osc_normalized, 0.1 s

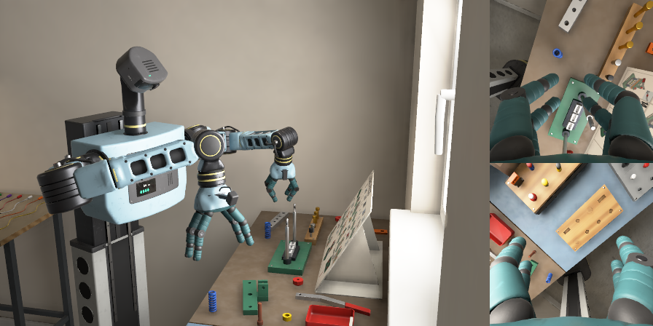R 513 -198 1091, 16 -6 -98, -34 -94 0, 112, tips 19 -66 131, 19 66 131, -19 66 131, -19 -66 131. L 234 480 965, -19 20 -96, 73 69 0, 31, tips 18 24 131, 19 -24 131, -19 -24 131, -19 24 131. Base. Camera 1229 -1064 1581, -58 77 -26, 81 59 -2

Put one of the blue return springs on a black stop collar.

[0.000, 0.000, 0.000, 0.000, 0.000, 0.000, -1.00, 0.000, 0.000, 0.000, 0.000, 0.000, 0.000, 0.000, 0.000, 0.000, 0.000, 0.000, 0.000, -0.096, 0.029, -0.095, 0.009, 0.015, 0.198, 0.45, 0.000, 0.000, 0.000, 0.000, 0.000, 0.000, 0.000, 0.000, 0.000, 0.000, 0.000, 0.000, 0.000, 0.000, 0.000]
